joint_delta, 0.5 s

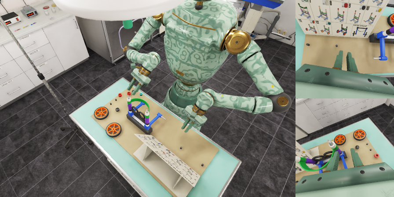R joints 46 23 -62 126 52 -137 -57, 481 -104 210, 72 -11 -69, -17 -99 -1, 37. L joints 44 65 -66 132 51 -79 -96, 429 250 130, 52 -9 -85, -17 -99 0, 14. Torso joints 300. Base. Camera 878 424 958, -44 -44 -78, -69 73 -2

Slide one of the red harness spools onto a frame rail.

R449700394550330732492500 L500502501500501502499500 B500500500
